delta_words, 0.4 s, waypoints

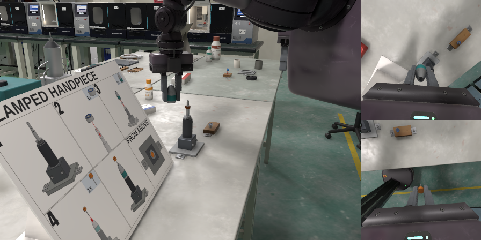R 320 178 976, 0 100 -1, 34 0 94, 14. L -24 243 853, 0 100 -1, 96 0 27, 26. Base. Camera 395, 0 34 94, 100 -1 0

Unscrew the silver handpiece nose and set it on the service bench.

R right 0 tipaway 0 close 14 L left 44 down 87 away 23 tipaway 0 close 26 B500500500
